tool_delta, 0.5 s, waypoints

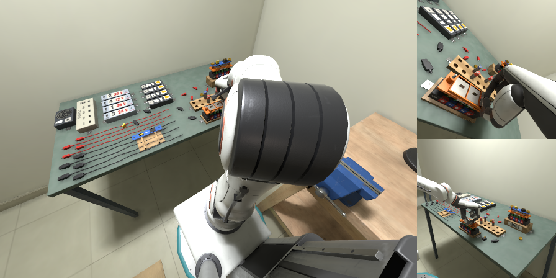R 90 503 642, 16 97 20, -38 -13 92, 0, tips 25 55 154, 27 74 156, 9 64 89, -14 61 79, -31 59 72. Base. Camera 589, 0 80 60, 100 0 0

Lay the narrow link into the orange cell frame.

R505498507508511500500t501505498i501495498m500500500r500500500l501500500
